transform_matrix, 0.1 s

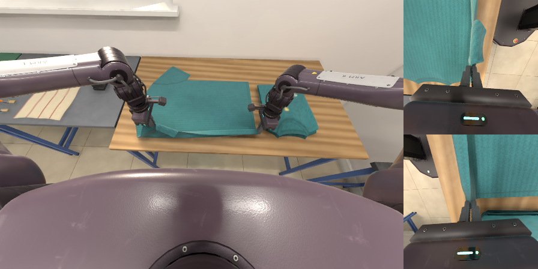R 442 -273 72, -12 0 -99, 99 0 -12, 4. L 418 240 142, 0 0 -100, -100 0 0, 4. Base. Camera 118 3 664, 44 2 -90, 4 -100 0
right matrix: 0.001 0.992 -0.122 0.442 1.000 -0.001 0.001 -0.273 0.001 -0.122 -0.992 0.072; gripper: 0.004
left matrix: -0.001 -1.000 -0.004 0.418 -1.000 0.001 -0.004 0.240 0.004 0.004 -1.000 0.142; gripper: 0.004
base: 0.000 0.000 0.000

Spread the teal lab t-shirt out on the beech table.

right matrix: 0.001 0.989 -0.149 0.454 1.000 -0.001 0.000 -0.272 0.000 -0.149 -0.989 0.073; gripper: 0.000
left matrix: -0.004 -1.000 0.001 0.450 -1.000 0.004 -0.003 0.240 0.003 -0.001 -1.000 0.144; gripper: 0.000
